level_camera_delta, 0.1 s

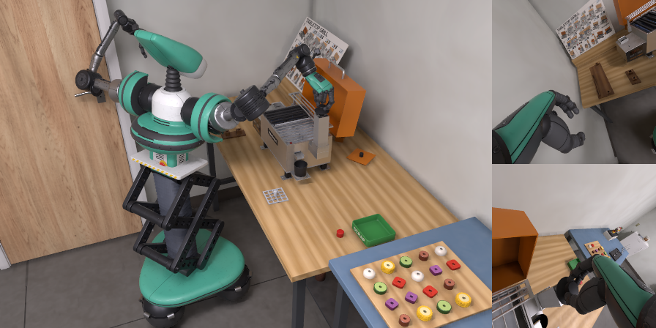R 266 888 1622, 0 100 0, 78 0 -62, 18, tips 15 29 124, 24 60 125, 5 64 125, -10 41 57, -21 40 52. L -491 863 2138, 0 100 0, -81 0 -58, 35, tips 15 -22 124, 24 -72 126, 6 -72 125, -10 -41 66, -22 -39 60. Base. Camera 1265, -2 58 81, 100 4 0

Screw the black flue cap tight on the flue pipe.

R500499501500533500485t503522493i498491497m500488495r499501499l500501499 L500500500500500500501t500501500i500500500m500500500r500500499l500500500 B500500500
